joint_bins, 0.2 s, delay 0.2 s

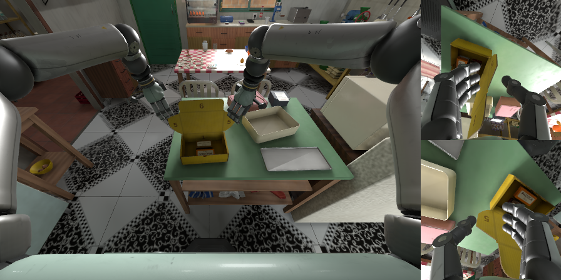R joints 117 20 -120 76 -69 29 17, 646 -135 244, 7 10 -99, -65 76 3, 49, tips 0 -37 145, 23 29 147, 0 29 147, -23 29 147. L joints 112 28 -116 67 -71 31 -28, 673 209 246, 6 -23 -97, 94 35 -2, 40, tips 0 30 145, 23 -28 147, 0 -28 147, -23 -27 147. Torso joints 716. Base. Head 0 49. Camera 134 -1 660, 66 0 -75, 0 -100 0

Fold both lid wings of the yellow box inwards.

124 114 115 103 135 146 96 83 128 130 128 128 129 128 128 129 128 128 129 129 128 123 123 125 132 131 109 82 128 128 128 128 128 128 128 128 128 128 128 128 128 128 128 128 128 128
